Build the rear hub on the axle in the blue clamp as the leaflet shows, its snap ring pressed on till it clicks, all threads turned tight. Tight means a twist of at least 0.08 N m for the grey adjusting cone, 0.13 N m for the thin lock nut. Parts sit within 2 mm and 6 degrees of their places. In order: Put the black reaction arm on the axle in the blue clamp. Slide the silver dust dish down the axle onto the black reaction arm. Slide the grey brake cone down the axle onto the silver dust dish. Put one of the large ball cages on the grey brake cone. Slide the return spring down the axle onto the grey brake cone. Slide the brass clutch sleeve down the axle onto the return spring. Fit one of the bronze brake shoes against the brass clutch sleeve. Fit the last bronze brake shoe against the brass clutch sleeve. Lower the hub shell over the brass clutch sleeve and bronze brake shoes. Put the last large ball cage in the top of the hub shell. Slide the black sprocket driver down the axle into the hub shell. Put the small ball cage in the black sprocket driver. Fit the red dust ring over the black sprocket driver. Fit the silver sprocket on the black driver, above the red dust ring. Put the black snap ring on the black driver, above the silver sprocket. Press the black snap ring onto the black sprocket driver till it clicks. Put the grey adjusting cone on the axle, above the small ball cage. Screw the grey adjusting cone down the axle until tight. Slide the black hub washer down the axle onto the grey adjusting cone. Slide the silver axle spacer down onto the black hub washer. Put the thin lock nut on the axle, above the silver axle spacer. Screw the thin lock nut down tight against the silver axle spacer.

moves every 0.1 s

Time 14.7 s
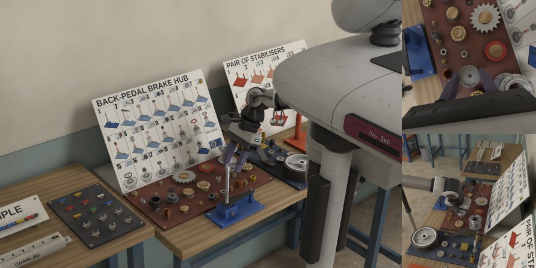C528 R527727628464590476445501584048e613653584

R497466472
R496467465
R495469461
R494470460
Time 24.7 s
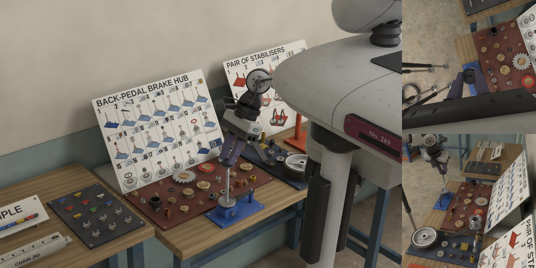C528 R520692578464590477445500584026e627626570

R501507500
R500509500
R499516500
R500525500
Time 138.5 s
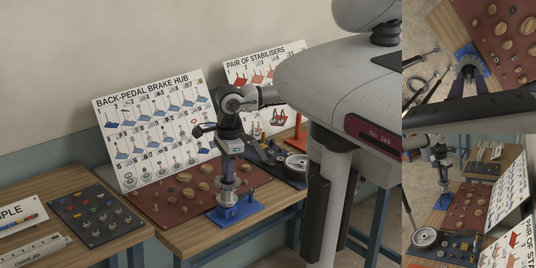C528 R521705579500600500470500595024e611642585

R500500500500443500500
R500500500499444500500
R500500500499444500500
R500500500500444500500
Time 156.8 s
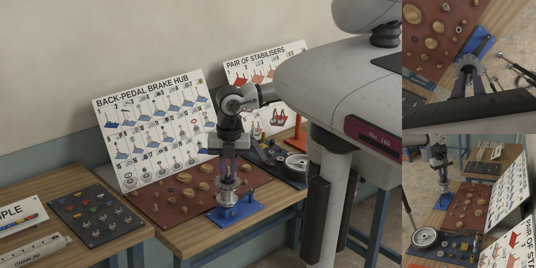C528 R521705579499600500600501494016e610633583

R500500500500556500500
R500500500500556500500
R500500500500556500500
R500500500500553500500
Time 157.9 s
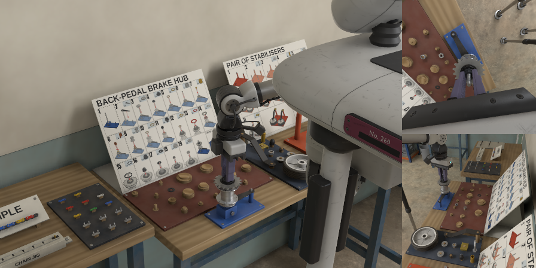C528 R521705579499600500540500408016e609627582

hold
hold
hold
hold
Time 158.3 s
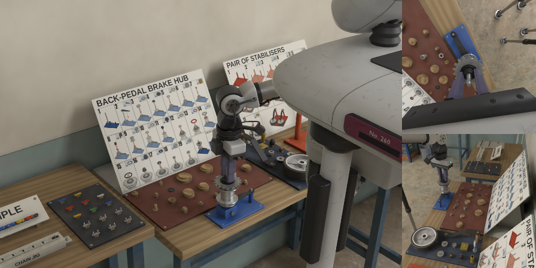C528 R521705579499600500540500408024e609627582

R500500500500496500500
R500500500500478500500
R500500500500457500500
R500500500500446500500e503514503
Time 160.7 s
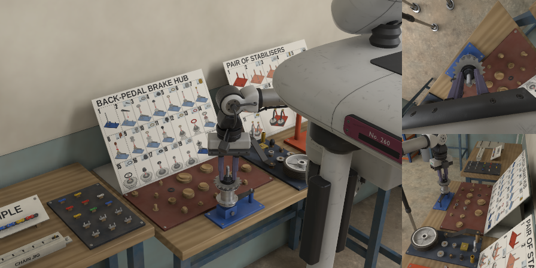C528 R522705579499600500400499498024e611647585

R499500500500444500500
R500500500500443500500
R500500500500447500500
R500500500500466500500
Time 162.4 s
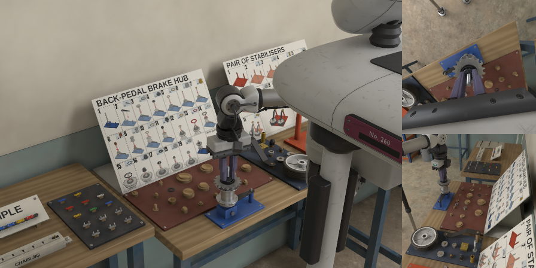C528 R521705579499600500410499457016e611648585

R500500499500555500500
R500500499499555500500e499498500
R500500499499556500500
R500500499500556500500
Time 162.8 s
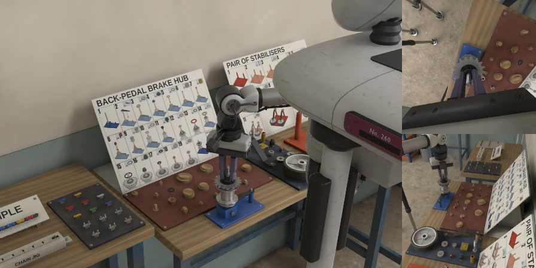C528 R521705579499600500410499543016e611646585

R500500499500556500500
R500500499500555500500
R500500500499555500500
R500500500499555500500
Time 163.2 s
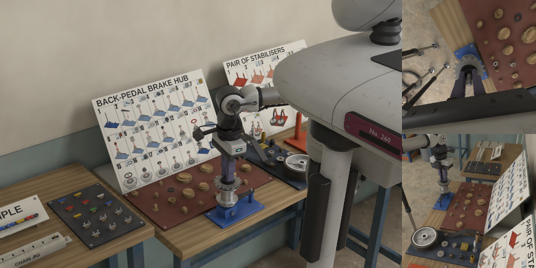C528 R521705579499600499467500594016e611643585

R500500500500555500500
R500500500500555499500
R500500500500555500500
R500500500500556500500
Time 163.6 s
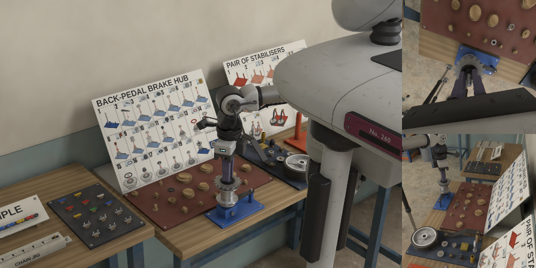C528 R521706579499600500544501590016e611640585

R500500500500556500500
R500500500500555499500e500494499
R500500500500555500500
R500500500500555500500
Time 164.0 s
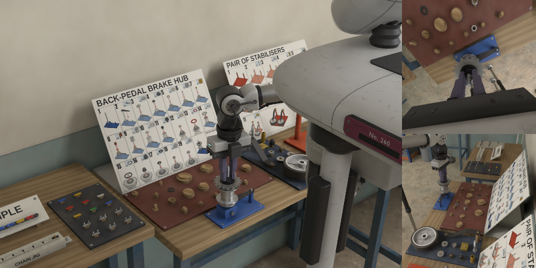C528 R521706579499600500595501532016e611637584

R500500500500555500500
R500500500500555500500
R500500500500555500500
R500500500499555500500e498493499
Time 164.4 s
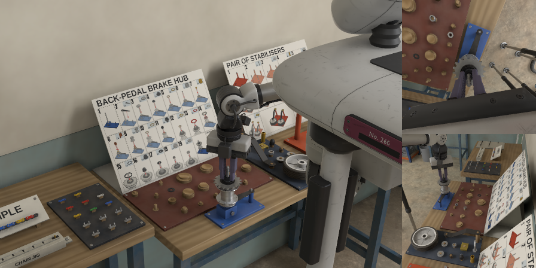C528 R521706579499600500590501456016e610632583

R500500500499555500500
R500500500500552500500
R500500500500534500500
hold
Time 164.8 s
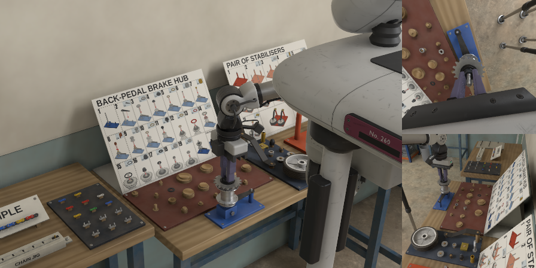C528 R521706579499600500551500414017e610629582

R500500500500503500504
hold
hold
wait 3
R500500500500501500510
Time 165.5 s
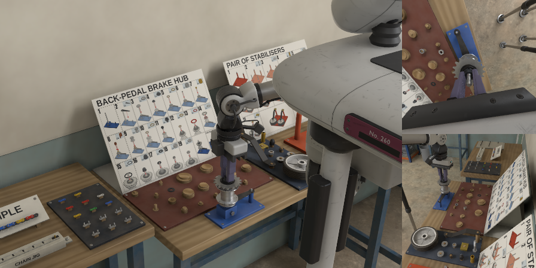C528 R521706579499600500550500414024e610629582

R500500500500501500508
hold
hold
R500495500
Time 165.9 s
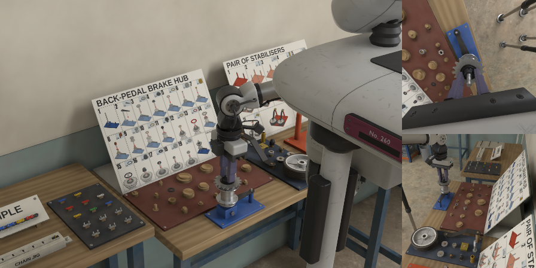C528 R521706579499600500550500413025e610629582

R500486500
R500473500
R501461501
R492462507500498500509
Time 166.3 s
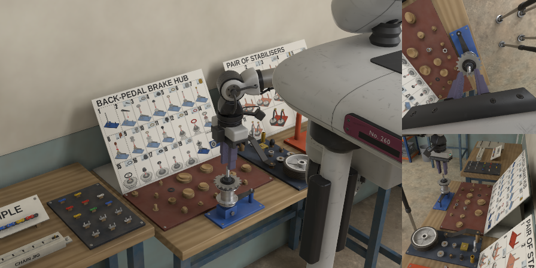C528 R522693579499600500550501413025e611624580

R476476517500496499500
R465498524499495499500e465507517
R463517526500495500500
R467530525500495500500
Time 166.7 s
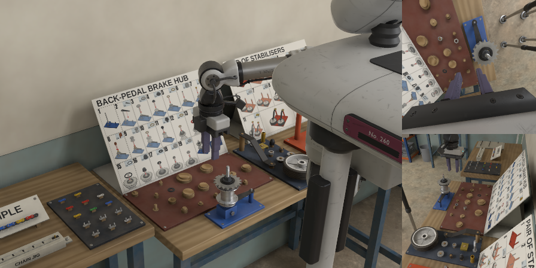C528 R508694589500600499556499417034e599625585

R470536523501495500500
R471540521501495500500
R471541521501495501500
R472541521501495501500
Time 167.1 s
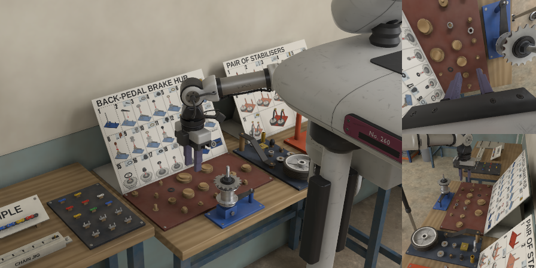C528 R496710598500600499561499421034e586634591

R472540521501495500500
R472540521501495500500
R472540520501495501500
R476535517500496501500
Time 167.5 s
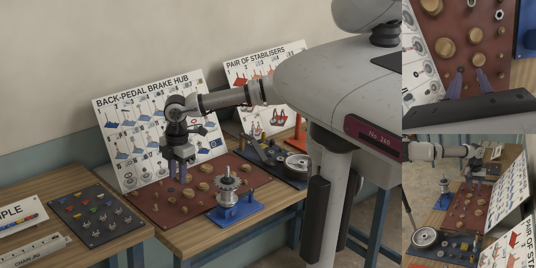C528 R485726606500600499567500426034e572645594

R482526513501497500500
R489516509501498500500
hold
hold
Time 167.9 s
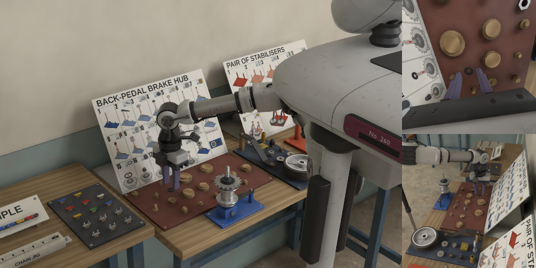C528 R481732609500600499568499427034e566650594

hold
R500506500
R500511500
R500511500
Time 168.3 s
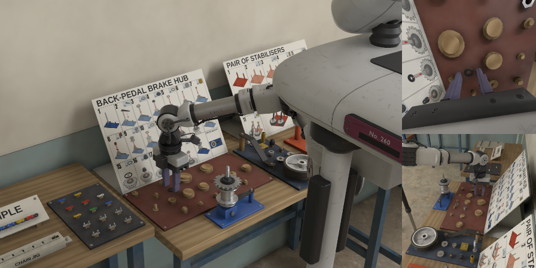C528 R481734609500600500568500427034e566651594

R500507500
R500504500
hold
R500500500
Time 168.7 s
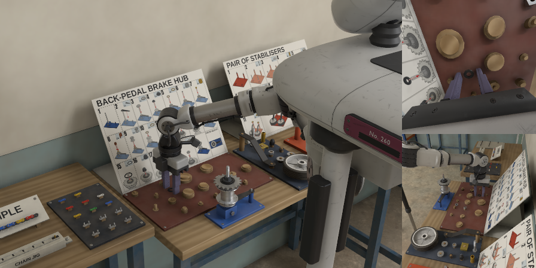C528 R481736609500600500568500427034e566652594

R500500500499500500483
hold
hold
hold
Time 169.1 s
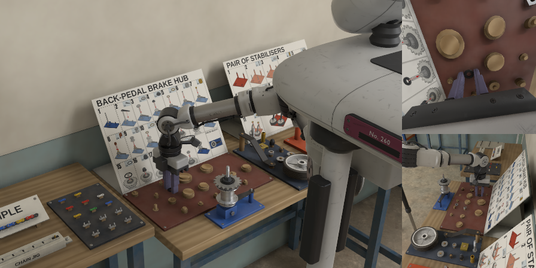C528 R481736609500600499568499427021e566652594

hold
hold
R500498500
R500490500500500500496
R502479498
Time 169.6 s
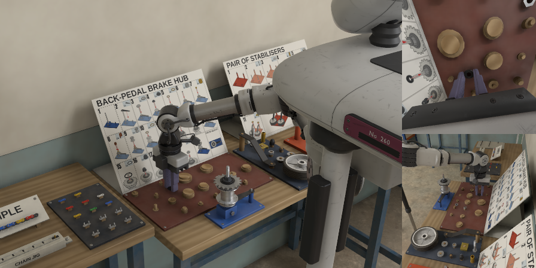C528 R481733609500600499568499427021e566651594

R510468491500496501500
R519461483500491500500
R527459477500488500500e533476498
R530460474500487500500
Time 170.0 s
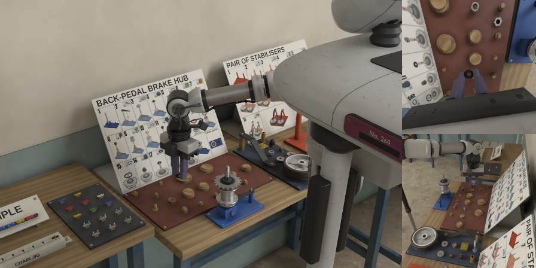C528 R489717602499600500577501436021e575642593

R531462473499486500500
R531462472499486499500
R531462472499486499500
R532463471499486499500
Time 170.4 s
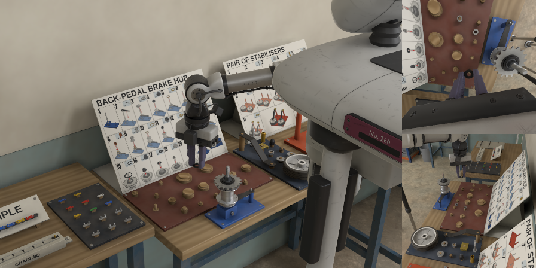C528 R502701590499600500588501453021e589632590

R535470469499486500500
R536478468499486500500e537492487
R531488473499489500500
R522495480499492499500
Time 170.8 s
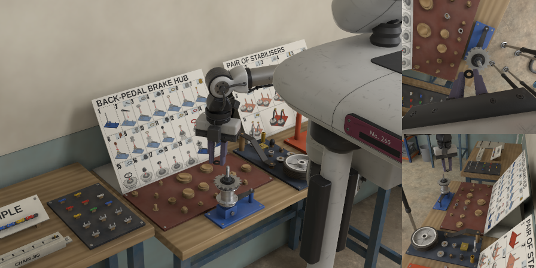C528 R515693578499600500595501468021e604627585

R512499489
hold
hold
hold
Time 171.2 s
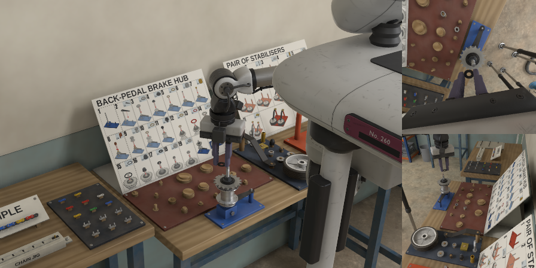C528 R517693577500600499596500471021e606627583

R507501503
R513502506
R512504506500499500500
R507506504
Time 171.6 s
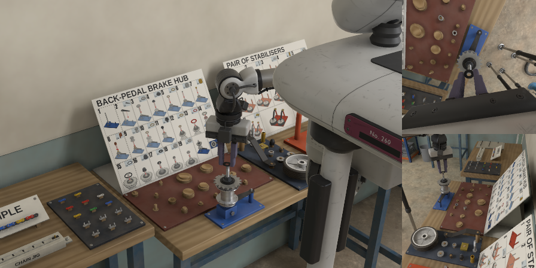C528 R521694578500600499596500471021e610628582

R502507502
R500508501
R500514500501500500500
R500521500
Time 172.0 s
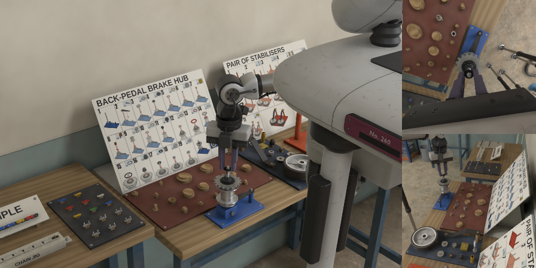C528 R521699579500600500596500472021e610629582

R500519500
R500513499
hold
R500502500
